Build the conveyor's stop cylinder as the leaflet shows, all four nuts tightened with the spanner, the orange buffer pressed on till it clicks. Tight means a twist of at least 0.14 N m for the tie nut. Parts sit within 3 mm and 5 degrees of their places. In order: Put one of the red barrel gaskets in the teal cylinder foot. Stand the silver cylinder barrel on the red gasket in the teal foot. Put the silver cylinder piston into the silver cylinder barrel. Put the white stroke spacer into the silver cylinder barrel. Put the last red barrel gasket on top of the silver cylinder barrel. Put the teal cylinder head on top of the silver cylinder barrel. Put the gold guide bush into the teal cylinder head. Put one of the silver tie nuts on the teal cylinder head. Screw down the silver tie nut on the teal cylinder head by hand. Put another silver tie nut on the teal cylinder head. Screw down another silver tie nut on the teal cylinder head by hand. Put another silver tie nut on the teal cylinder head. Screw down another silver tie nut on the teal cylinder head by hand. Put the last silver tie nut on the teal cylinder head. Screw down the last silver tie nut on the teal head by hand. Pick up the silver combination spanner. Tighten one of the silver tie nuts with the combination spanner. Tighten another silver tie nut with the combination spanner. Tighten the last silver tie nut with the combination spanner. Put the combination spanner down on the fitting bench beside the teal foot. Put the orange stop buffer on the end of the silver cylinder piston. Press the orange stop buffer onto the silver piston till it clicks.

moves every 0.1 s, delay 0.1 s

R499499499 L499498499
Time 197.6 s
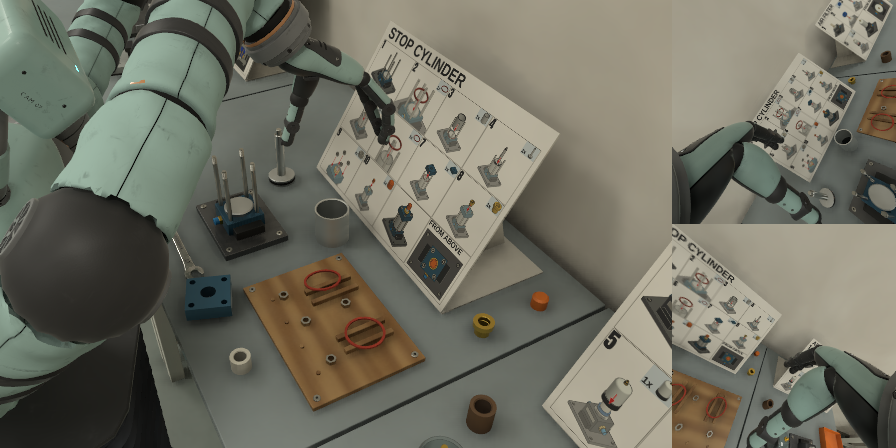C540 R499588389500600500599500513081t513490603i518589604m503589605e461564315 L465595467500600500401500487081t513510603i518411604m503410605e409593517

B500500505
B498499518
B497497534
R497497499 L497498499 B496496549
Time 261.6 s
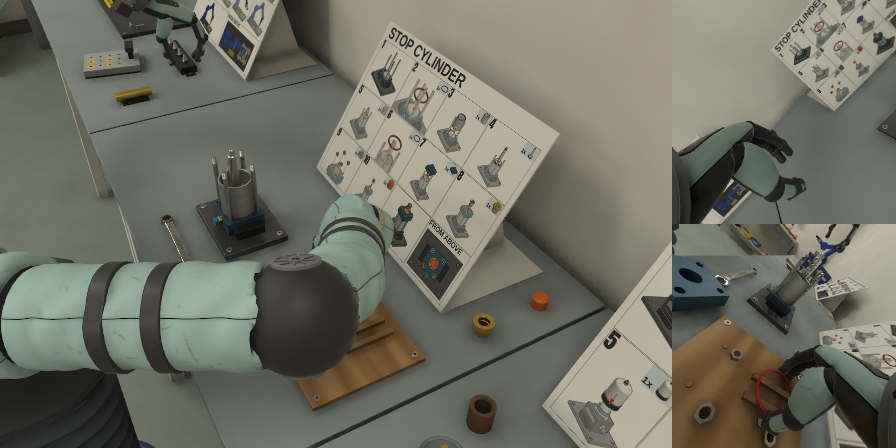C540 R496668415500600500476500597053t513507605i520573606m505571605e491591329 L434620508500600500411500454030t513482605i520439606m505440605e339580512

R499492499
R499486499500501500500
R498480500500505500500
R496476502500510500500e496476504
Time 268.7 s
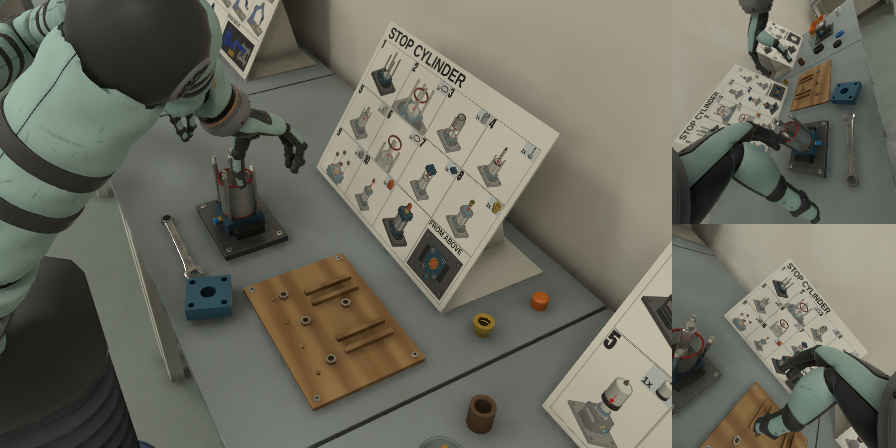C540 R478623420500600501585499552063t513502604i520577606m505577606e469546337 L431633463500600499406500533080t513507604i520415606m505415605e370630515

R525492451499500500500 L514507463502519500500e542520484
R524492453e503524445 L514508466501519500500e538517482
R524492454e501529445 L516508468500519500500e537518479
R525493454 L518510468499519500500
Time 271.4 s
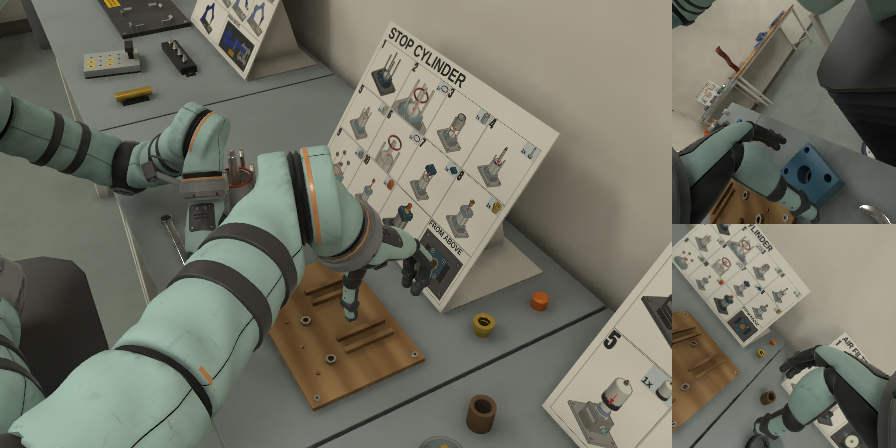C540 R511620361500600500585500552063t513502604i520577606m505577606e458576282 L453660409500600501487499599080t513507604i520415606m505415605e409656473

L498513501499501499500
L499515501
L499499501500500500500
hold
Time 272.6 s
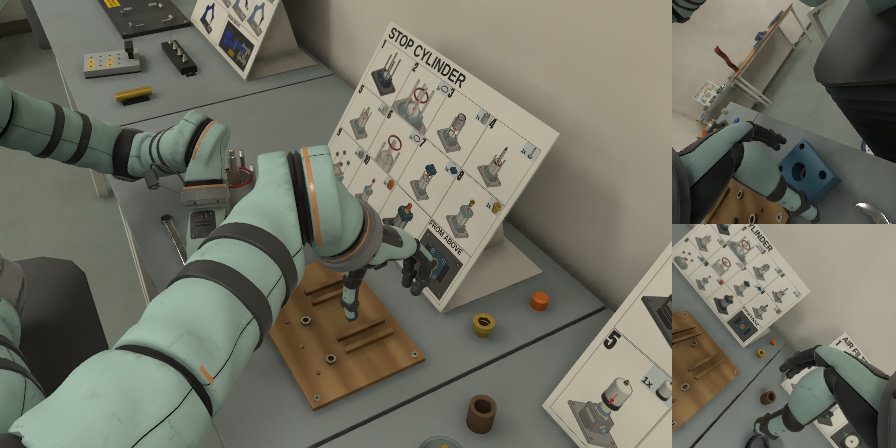C540 R511620361500600500585500552063t513502604i520577606m505577606e458576282 L453662409500600501488499599080t513507604i520415606m505415605e410648483

Le510454529
Le509452524
Le509451519
Le509449514
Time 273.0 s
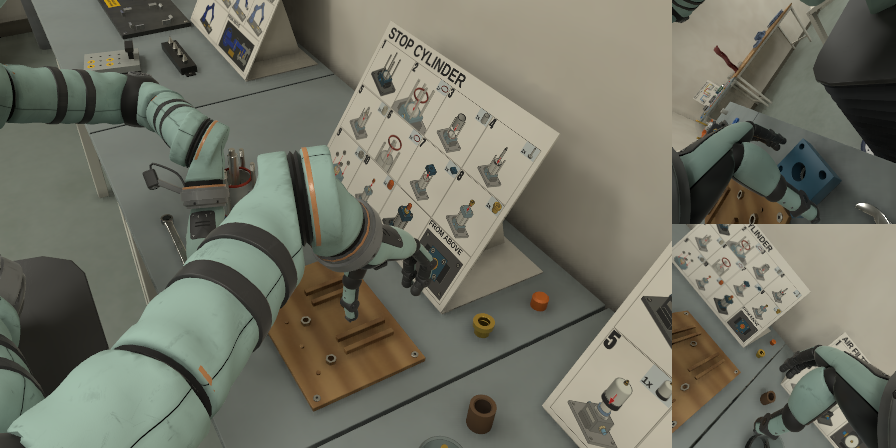C540 R511620361500600500585500552063t513502604i520577606m505577606e457576282 L453662409500600501488499599080t513507604i520415606m505415605e415626494

Le507461508
L499498501
hold
hold
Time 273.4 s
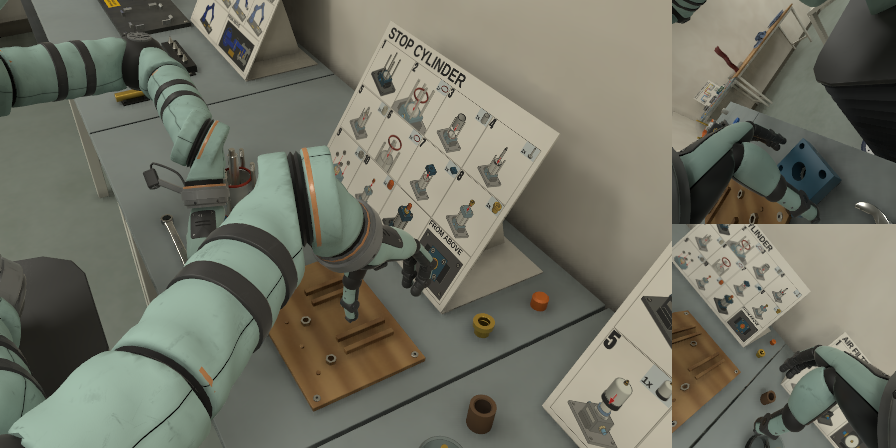C540 R511620361500600500585500552063t513502604i520577606m505577606e457576282 L453662409500600500488500599080t513507604i520415606m505415605e417616496

L498504501
L498509501
L498511500
L499510500
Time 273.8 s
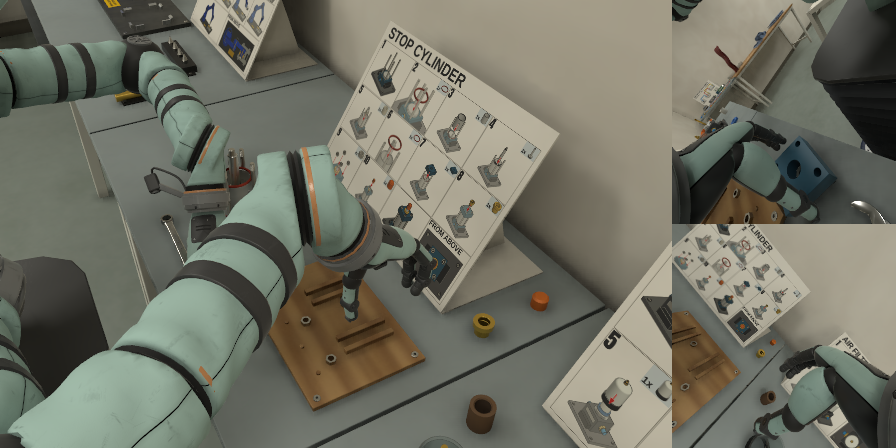C540 R511620361500600500585500552063t513502604i520577606m505577606e457576282 L452666409500600500488500599080t513507604i520415606m505415605e416619496

L499505500
hold
L498499501
hold
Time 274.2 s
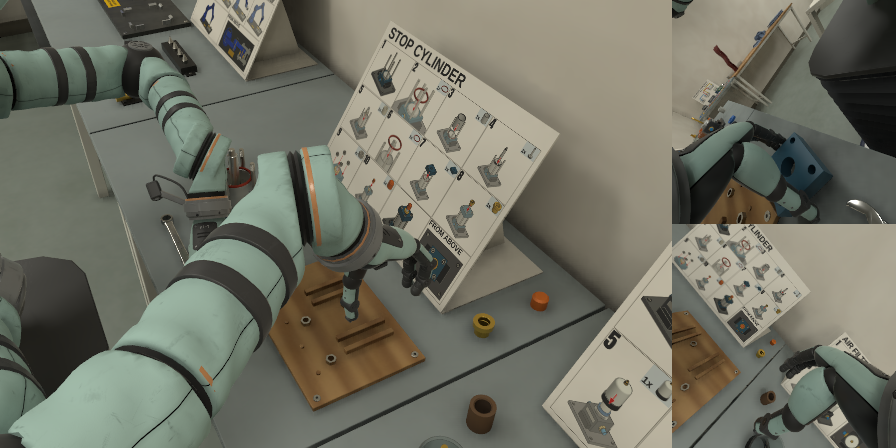C540 R511620361500600500585500552063t513502604i520577606m505577606e457576282 L452667409500600500488500599080t513507604i520415606m505415605e416620496

Lt500497500m500503500
Lt500495500i500503500m500505500
Lt500495500m500505500
Lt500496500m500505500
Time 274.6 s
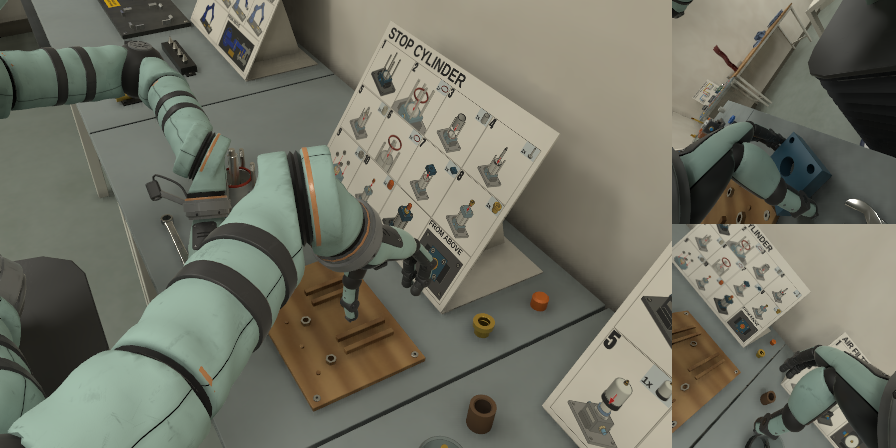C540 R511620361500600500585500552063t513502604i520577606m505577606e457576282 L452667409500600500488500599072t513503605i520418606m505419605e416620496

Lt500495500i500503499m500505500
Lt500495500i500503500m500505500
Lt500495500i500504500m500505500
Lt499500500i500505500m500501500
Lt500501500
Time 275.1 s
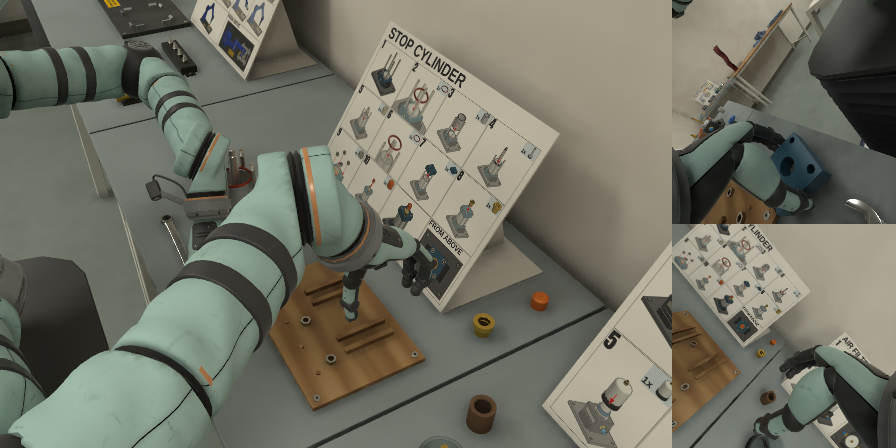C540 R511620361500600500585500552063t513502604i520577606m505577606e457576282 L452667409500600500488500599063t513498604i520422606m505423605e416620496

Li500504500
Lt501492500i500501500m500503500
Lt501483500i500504501m500507500
Lt501477499i499507500m500510499
Lt501479499i499509500
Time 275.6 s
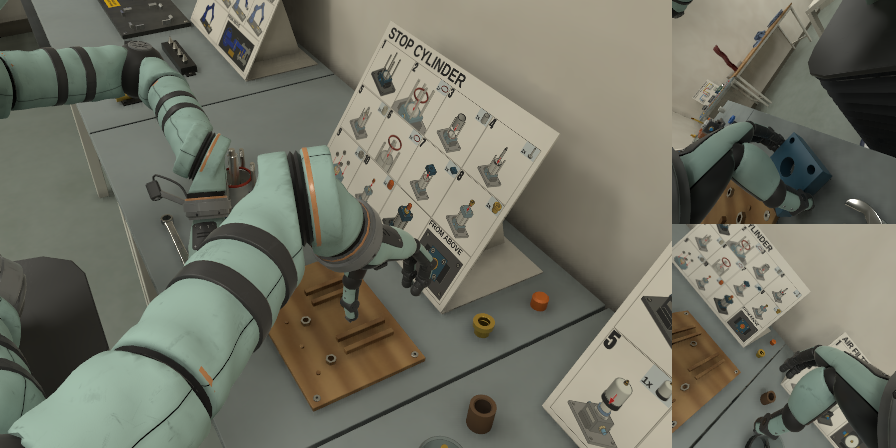C540 R511620361500600500585500552063t513502604i520577606m505577606e457576282 L452667409500600500488500599060t513496605i520424605m505424605e416620496

Li499510500m500511499
L499498499
L499493500
L499486501499499500500
L499477501499498500500
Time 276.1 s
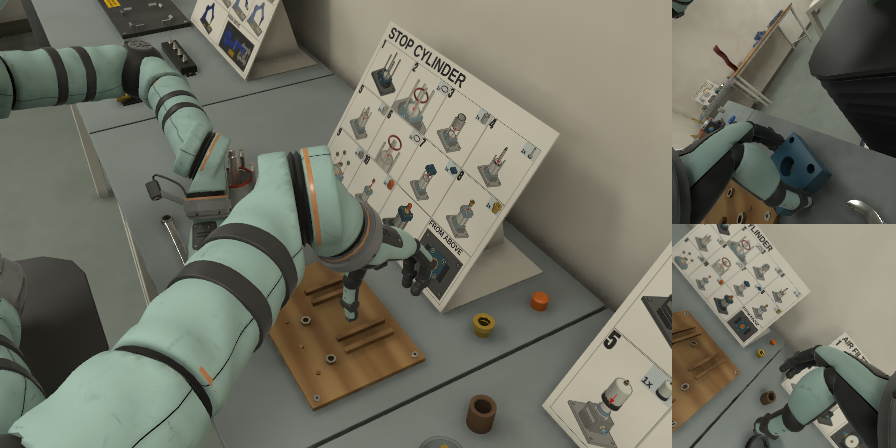C540 R511620361500600500585500552063t513502604i520577606m505577606e457576282 L453665409500600500487500599060t513496605i520424605m506424605e416619496

L499468503500497500500
L499459507500495500500
L500454512500493500500
L501455520500493500500
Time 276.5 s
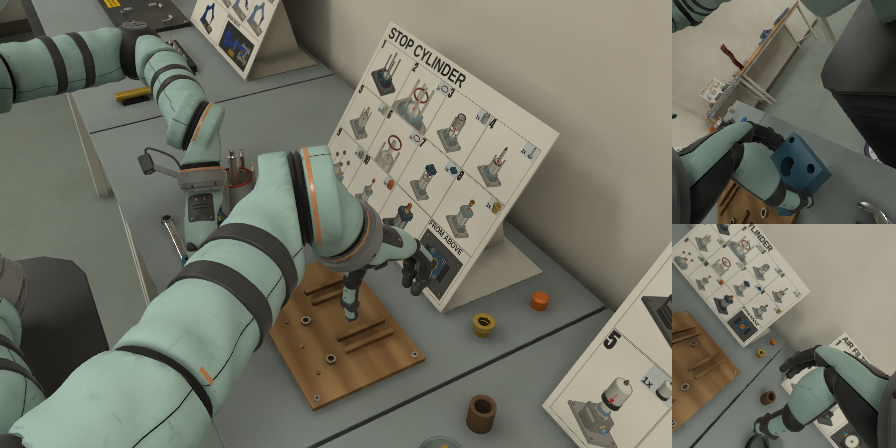C540 R511620361500600500585500552063t513502604i520577606m505577606e457576282 L453651411500600500481500598060t513496605i520424605m506424605e415607499

L502458528500493500500
L503463534500493500500
L504468539500494500500
L505474542500494500500
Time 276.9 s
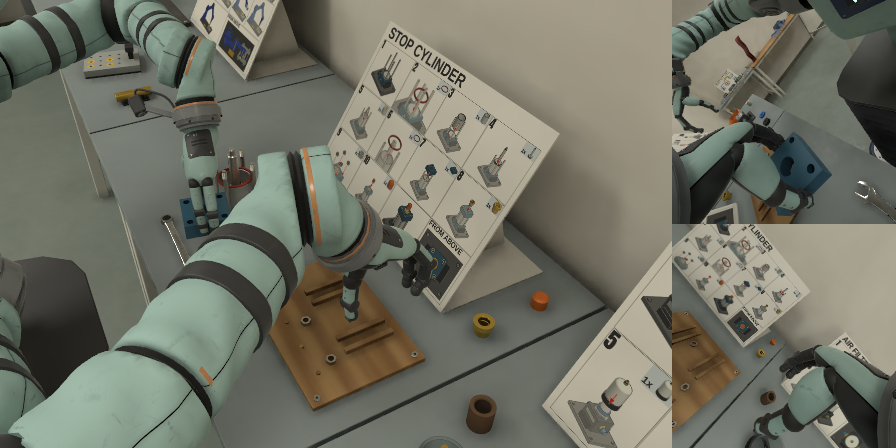C540 R511620361500600500585500552063t513502604i520577606m505577606e457576282 L454634424501600500470501596060t513496605i520424605m506424605e405596507

L505478544500494501500t499480499
L505479546500494501500
L505481545500494500500
L505491541501494500500
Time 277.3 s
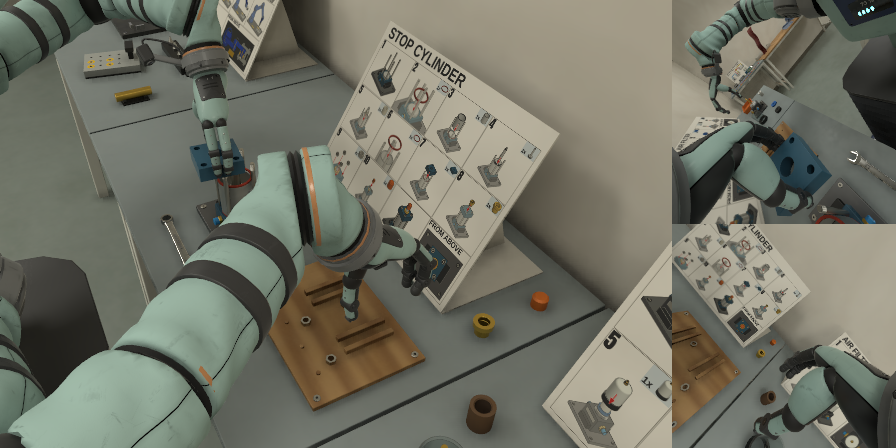C540 R511620361500600500585500552063t513502604i520577606m505577606e457577282 L457624444500600499462501592060t512496605i520424605m506424605e394593513

L504501534501494500500
L502507520500495500500
L500509508501497500500t502480499
L499506501
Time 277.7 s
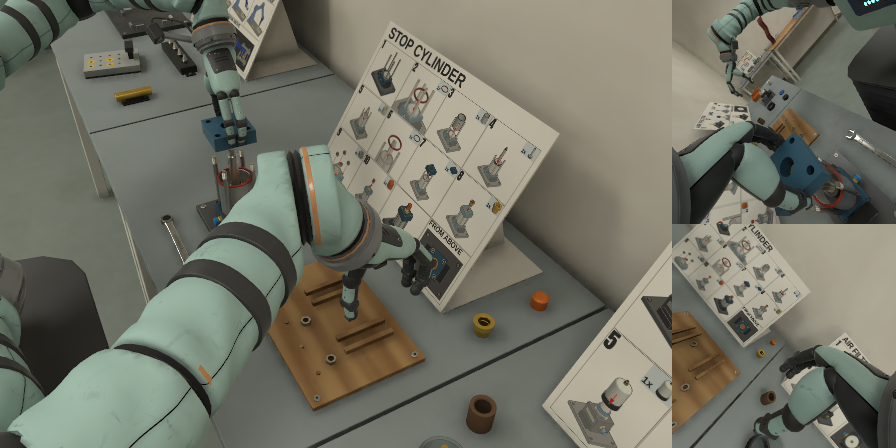C540 R511620361500600500585500552063t513502604i520577606m505577606e457577282 L459626456500600499455501589060t512496605i520424605m506424605e389594515

hold
hold
hold
hold
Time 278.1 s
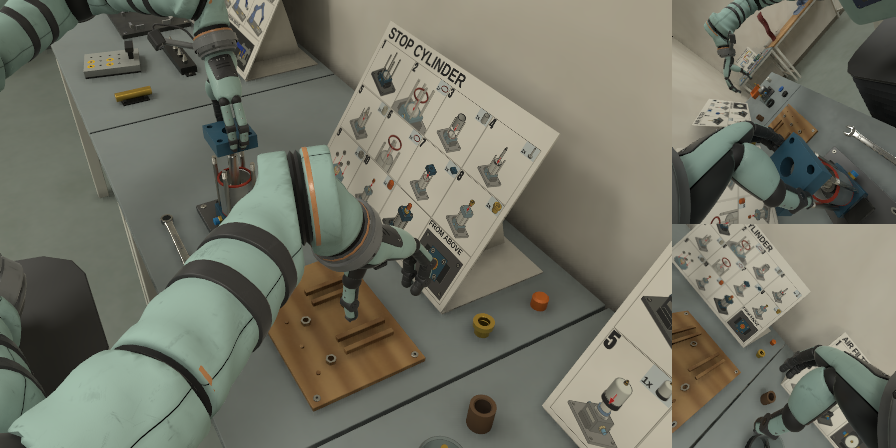C540 R511620361500600500585500552063t513502604i520577606m505577606e457577282 L459627456500600500454500589060t513497605i520424605m506424605e389594515

hold
hold
L499498499
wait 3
L498503499
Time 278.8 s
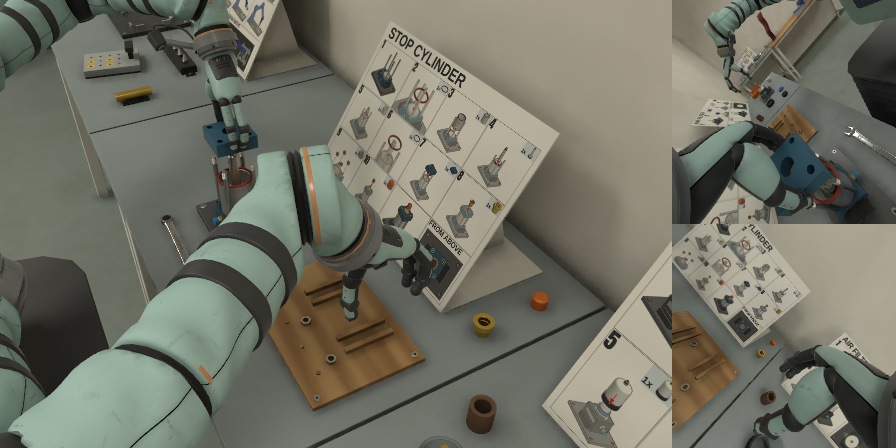C540 R511620361500600500585500552063t513502604i520577606m505577606e457577282 L459628456500600500454500589060t513497605i520424605m506424605e389594515

L498508499
L498512500
L498514500
L498511500
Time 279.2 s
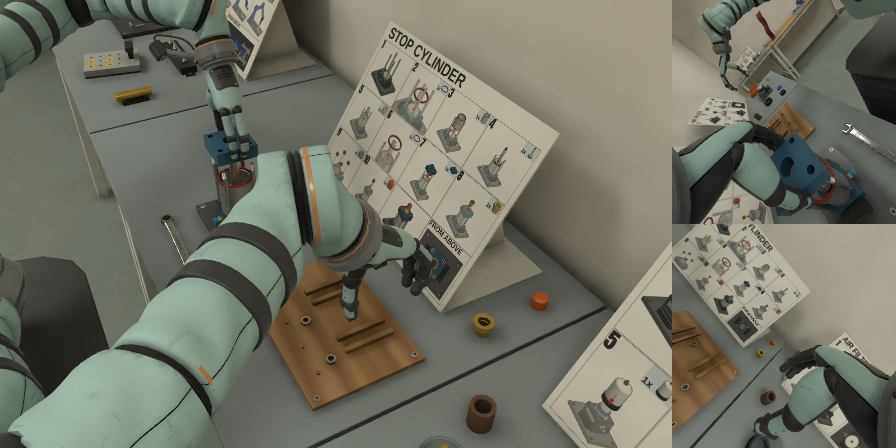C540 R511620361500600500585500552063t513502604i520577606m505577606e457577282 L459633456500600500454500589060t513497605i520424605m506424605e389598515

L499507500501500499500
L499508499
L499510499
L499511500
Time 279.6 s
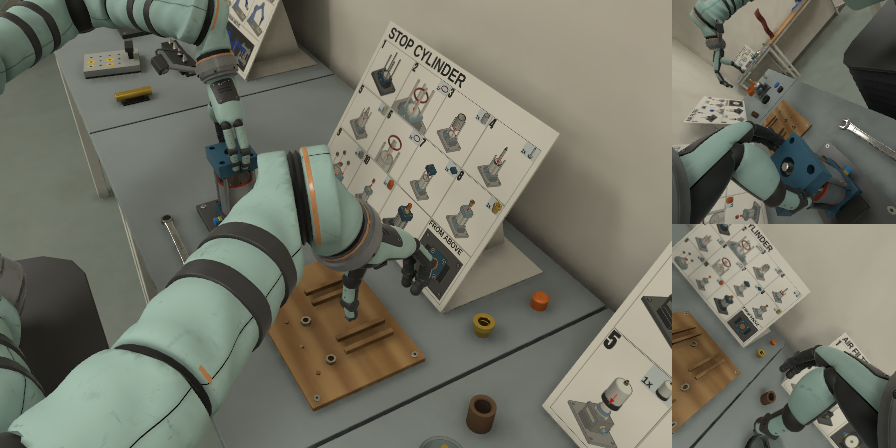C540 R511620361500600500585500552063t513502604i520577606m505577606e457577282 L459639456501600501454500589060t513497605i520424605m506424605e388600515

L499512500e500505500
L498510500
L498506500
hold
